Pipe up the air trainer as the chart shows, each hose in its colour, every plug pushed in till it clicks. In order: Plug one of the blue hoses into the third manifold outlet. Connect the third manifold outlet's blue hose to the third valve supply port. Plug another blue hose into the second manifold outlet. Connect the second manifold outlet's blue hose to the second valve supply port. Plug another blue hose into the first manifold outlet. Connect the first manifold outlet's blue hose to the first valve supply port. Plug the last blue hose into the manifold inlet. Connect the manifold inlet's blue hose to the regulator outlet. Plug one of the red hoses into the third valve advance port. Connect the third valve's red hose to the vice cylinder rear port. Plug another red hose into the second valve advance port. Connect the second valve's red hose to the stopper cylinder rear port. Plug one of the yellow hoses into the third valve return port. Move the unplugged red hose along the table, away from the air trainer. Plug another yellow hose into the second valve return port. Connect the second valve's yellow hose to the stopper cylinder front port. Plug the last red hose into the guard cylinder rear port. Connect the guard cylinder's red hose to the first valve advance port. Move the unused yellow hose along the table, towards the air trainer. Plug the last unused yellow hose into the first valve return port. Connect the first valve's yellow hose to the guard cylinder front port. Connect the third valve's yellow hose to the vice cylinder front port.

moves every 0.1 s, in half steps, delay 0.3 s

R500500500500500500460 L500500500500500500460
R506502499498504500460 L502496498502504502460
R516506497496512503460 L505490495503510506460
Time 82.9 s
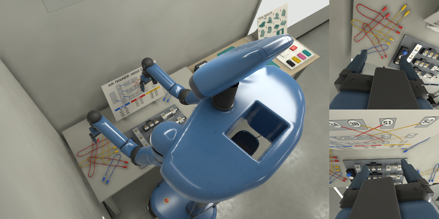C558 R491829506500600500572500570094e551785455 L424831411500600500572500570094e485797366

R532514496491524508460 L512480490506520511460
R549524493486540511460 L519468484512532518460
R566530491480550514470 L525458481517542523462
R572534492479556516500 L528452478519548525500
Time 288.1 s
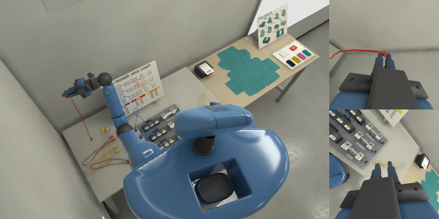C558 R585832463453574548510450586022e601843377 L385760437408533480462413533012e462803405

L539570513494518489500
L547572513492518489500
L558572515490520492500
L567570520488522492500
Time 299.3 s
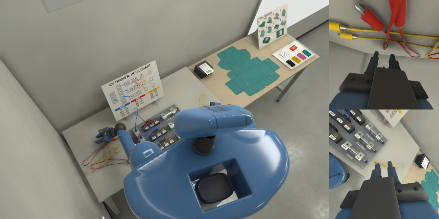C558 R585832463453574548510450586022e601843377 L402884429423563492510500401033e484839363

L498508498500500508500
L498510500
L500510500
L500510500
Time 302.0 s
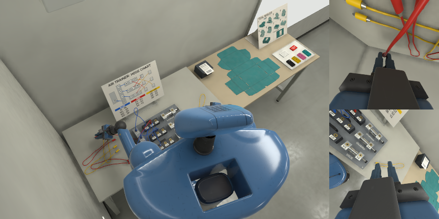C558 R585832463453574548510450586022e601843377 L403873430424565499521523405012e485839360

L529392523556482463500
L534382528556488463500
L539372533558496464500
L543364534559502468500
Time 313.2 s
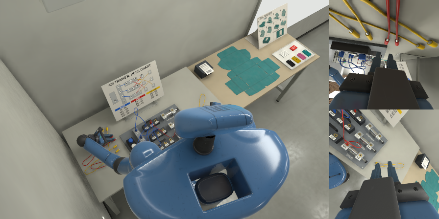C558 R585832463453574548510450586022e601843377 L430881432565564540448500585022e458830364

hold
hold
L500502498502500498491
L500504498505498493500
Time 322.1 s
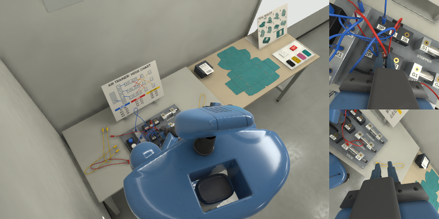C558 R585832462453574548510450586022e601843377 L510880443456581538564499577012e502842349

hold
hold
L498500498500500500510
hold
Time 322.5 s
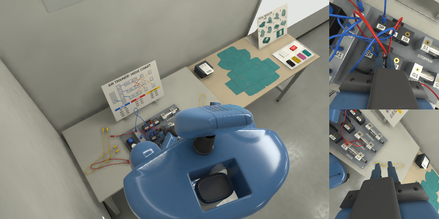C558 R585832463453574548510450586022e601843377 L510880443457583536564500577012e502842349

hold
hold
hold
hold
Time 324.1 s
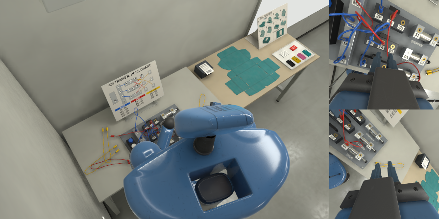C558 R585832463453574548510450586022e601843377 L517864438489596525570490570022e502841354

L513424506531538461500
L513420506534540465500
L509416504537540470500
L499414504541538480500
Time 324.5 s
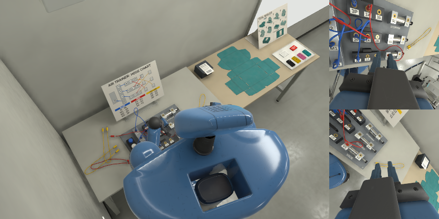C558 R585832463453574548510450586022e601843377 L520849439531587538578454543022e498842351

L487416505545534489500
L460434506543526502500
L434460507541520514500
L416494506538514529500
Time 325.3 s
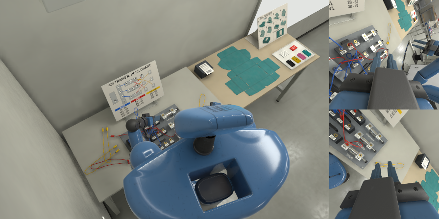C558 R585832463453574548510450586022e601843377 L505824441556559558582449473022e493842351

L397548504502504565500
L397548504496508564500
L396546502490510563500
L398546499481514563500
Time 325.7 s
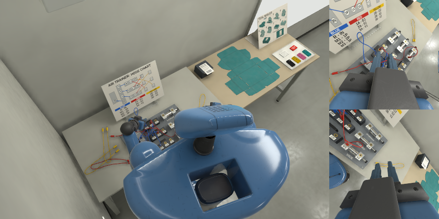C558 R585832463453574548510450586022e601843377 L483834442529570565594494465022e493842348

L400544497477516559500
L402542496472518554500
L406544496465520552500
L413546494460524548500
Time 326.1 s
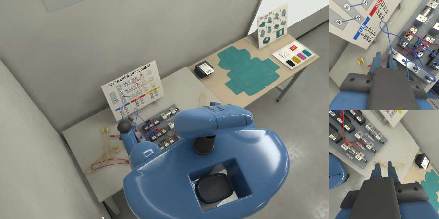C558 R585832463453574548510450586022e601843377 L460844443500582557583532454022e491842351

L422548495459524542500
L434552494457524539500
L446556492457526539500
L458558494456528537500
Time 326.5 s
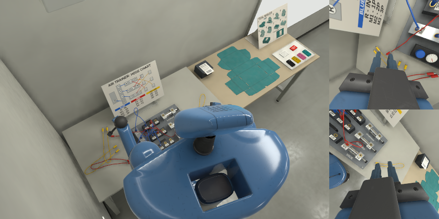C558 R585832463453574548510450586022e601843377 L440854442476590536558544431022e487840358

L470558493454530535511
L478554494454532535500
L485550495455532533500
L491548496462528526500
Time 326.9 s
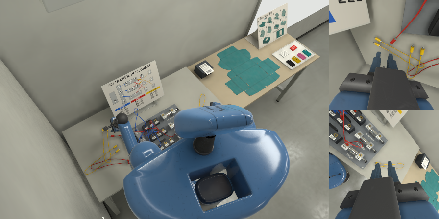C558 R585832463453574548510450586022e601843377 L429866441456589514531529410022e486839363

L496546499473520519500
L498540498486510511500
L500532500
L500522500
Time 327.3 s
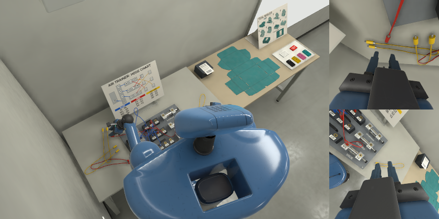C558 R585832463453574548510450586022e601843377 L426878440439580499506504400033e488839365

L502514500
hold
hold
hold
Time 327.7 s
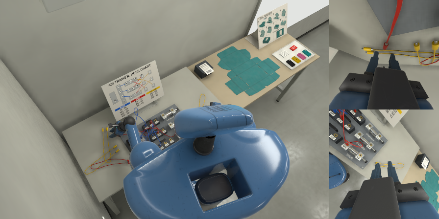C558 R585832463453574548510450586022e601843377 L425884440437577498503500400033e488838365

L500502500500500502491
L502504500500500508500
L504506499500500510500
L506506499500500512500
L506506499500500512500
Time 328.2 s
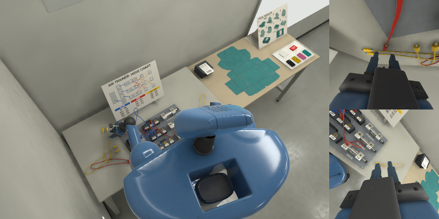C558 R585832463453574548510450586022e601843377 L425885440436577498503500400030e488839365

L504506499498500513500
L504506499500500508500
L502508502501500504500
L500510500
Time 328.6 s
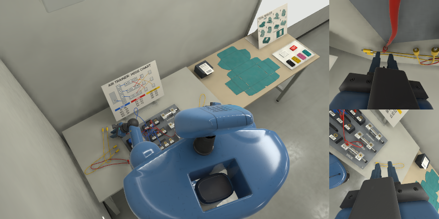C558 R585832463453574548510450586022e601843377 L427886439429570498503500400024e490839364

L500510500
L500512500
L500512500
L500508500
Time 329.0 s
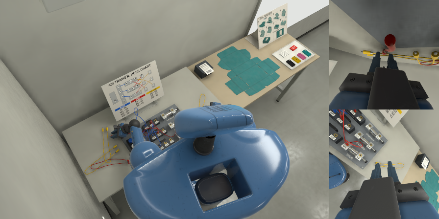C558 R585832463453574548510450586022e601843377 L427888440427568498503500400024e490839364

hold
hold
L500500500500500500476
hold
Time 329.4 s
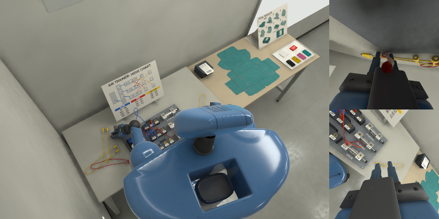C558 R585832463453574548510450586022e601843377 L427891440427568498503500400024e490839364

hold
hold
hold
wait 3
L500486498
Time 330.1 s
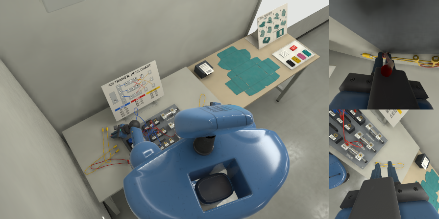C558 R585832463453574548510450586022e601843377 L427891440427568498503500400012e490839364

L502472498
L502456500
L500440500504494499500
L500428500522474498500
L502420500540456498500
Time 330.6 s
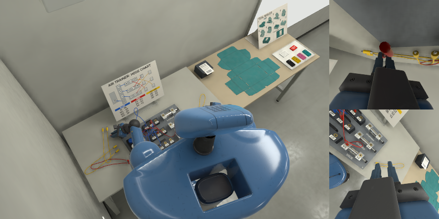C558 R585832463453574548510450586022e601843377 L427887439427568498503500400012e490839364

L507420503546452497500
L509422506546456497500
L510422510549462501500
L515422513553466502500
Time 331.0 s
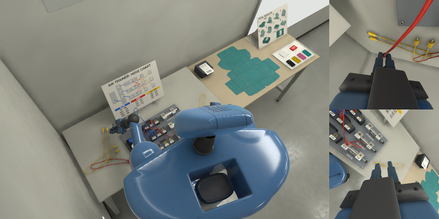C558 R585832463453574548510450586022e601843377 L428870440429570497525521406012e490839365

L519422517555468500500
L522422520555470500500
L527422525555472500500
L532424528557474497500
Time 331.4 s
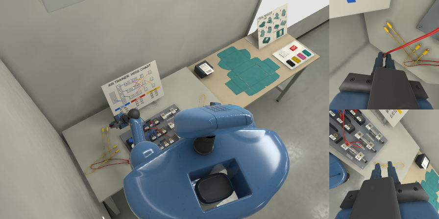C558 R585832463453574548510450586022e601843377 L431853442429571504550554432012e490838366

L537424532558476495500
L541424535558476493500
L548426540557478489500
L555430544558478485500
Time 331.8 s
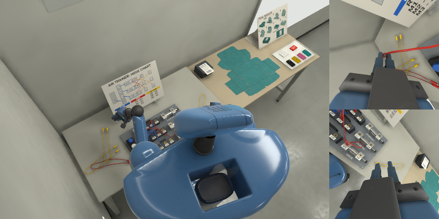C558 R585832463453574548510450586022e601843377 L437836448428567519561574472012e491838369

L565442553555478479500
L574458559552478476500
L581486564546476475500
L586514565537474472500
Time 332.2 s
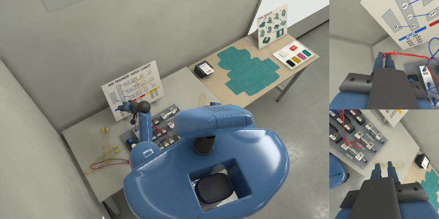C558 R585832463453574548510450586022e601843377 L449820457430562536570570516012e494835374

L589542562531474470500
L590562556527472470500
L592574543521472472500
L594578533517472474500
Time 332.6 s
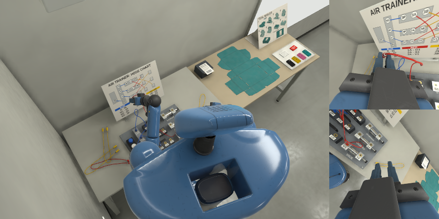C558 R585832463453574548510450586022e601843377 L467819471435563542575544550012e500832382

L598578522516470477500
L600576513516470479500
L597578506515470483500
L590580501513470485500
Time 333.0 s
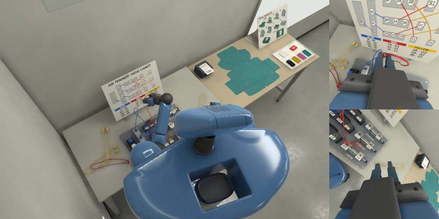C558 R585832463453574548510450586022e601843377 L488835480439569538567520571012e507829386

L577580495512472488500
L560578495511476492500
L546572493505484495500
L533562492502494498500
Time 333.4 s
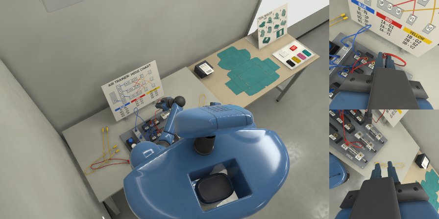C558 R585832463453574548510450586022e601843377 L509853481439572532550505586012e516825389

L519550492
L511538496
L507522497
L504512497
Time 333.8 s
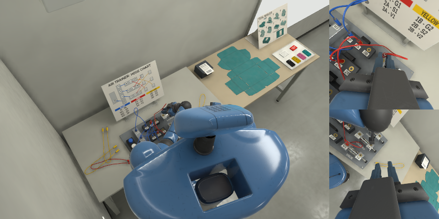C558 R585832463453574548510450586022e601843377 L518868480437573528542501591012e521823391

hold
hold
hold
hold
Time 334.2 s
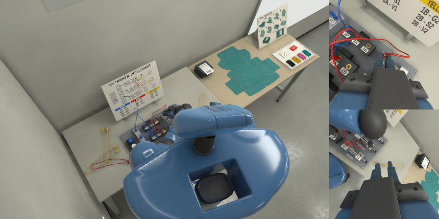C558 R585832463453574548510450586022e601843377 L519873479438573528542500591012e522822390

hold
L500504502
L500510502
L500512500500500498500
L500514500
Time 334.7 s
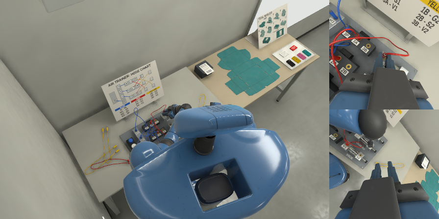C558 R585832463453574548510450586022e601843377 L519873479438573528542500591012e522822390

L500514498
L500512498
hold
hold
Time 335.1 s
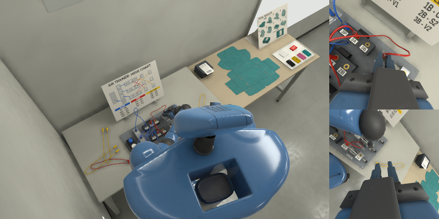C558 R585832463453574548510450586022e601843377 L519876480439574528542500591012e522822391

hold
L499514496
L499522496
L499526494
L499526494
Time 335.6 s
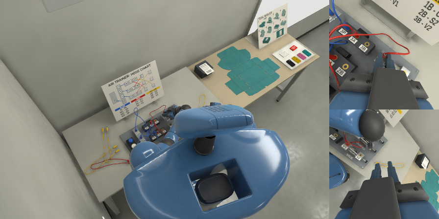C558 R585832463453574548510450586022e601843377 L519877479438573529542500591012e522822391

L497518496
L498502498
L498500498
hold
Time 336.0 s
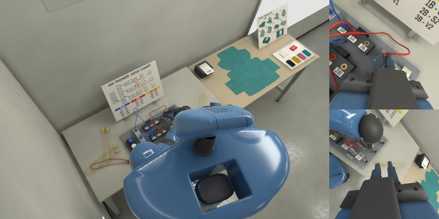C558 R585832462453574548510450586022e601843377 L520878479438572530542499591012e522822391

hold
hold
hold
L500500498500500500510
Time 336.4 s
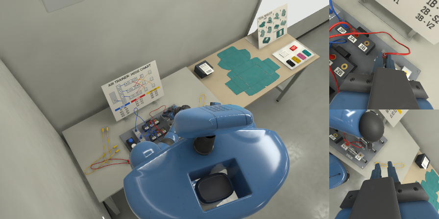C558 R585832463453574548510450586022e601843378 L519878479439574528542500591012e522822391

hold
hold
hold
hold
hold
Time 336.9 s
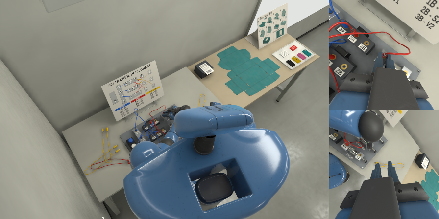C558 R585832463453574548510450586022e601843377 L519878479439574529542500591014e522822391

L502496500
L506492497
L513484493497500496500
L522472490493500487500
L528458488490500478500
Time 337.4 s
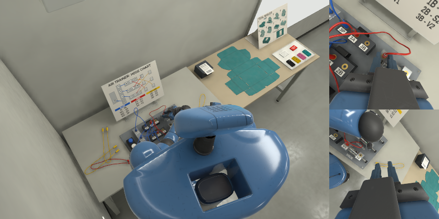C558 R585832463453574548510450586022e601843377 L519878479439574529542500591022e522822391

L528446486486500470500
L522430490486500470500
L515412493490498478500
L509408496494498489500
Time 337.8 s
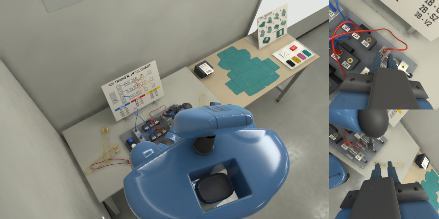C558 R585832463453574548510450586022e601843377 L524872477446580525542500591022e522823390

L504414499
L500436500503500507500
L498464500508500521500
L500488498512500528500
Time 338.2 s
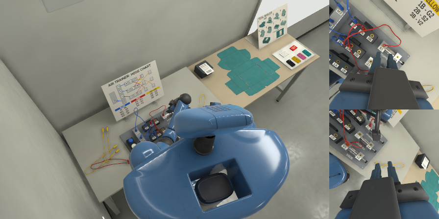C558 R585832463453574548510450586022e601843377 L528854475460590519542500591022e521821393

L502500500514500532500
L500506500514500528500
L500506500507500517500
L500504500
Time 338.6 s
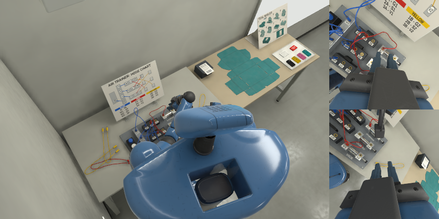C558 R585832463453574548510450586022e601843377 L528845475449583524542500591022e524820393

L498504500
hold
hold
hold
